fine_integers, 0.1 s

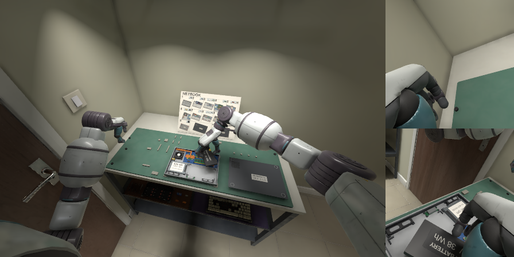R 640 47 84, -16 -9 -98, -46 89 -1, 35, tips 23 21 139, 23 95 140, 9 56 78. L 624 549 146, 7 3 -100, -90 -43 -7, 40, tips 22 -16 146, 22 -99 147, 8 -54 93. Base. Head 13 41. Camera 132 19 722, 74 17 -66, 22 -98 0
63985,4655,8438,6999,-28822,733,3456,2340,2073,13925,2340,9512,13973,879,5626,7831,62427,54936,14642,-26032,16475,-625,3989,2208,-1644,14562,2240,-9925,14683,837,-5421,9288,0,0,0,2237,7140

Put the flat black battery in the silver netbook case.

62305,5063,8359,10625,-27714,1196,1922,2308,4266,13232,2640,7447,13320,882,5628,7821,62408,54939,14676,-26032,16504,-635,3963,2172,-1701,14551,2234,-9943,14685,839,-5454,9224,-2,-5,-1,2226,7143
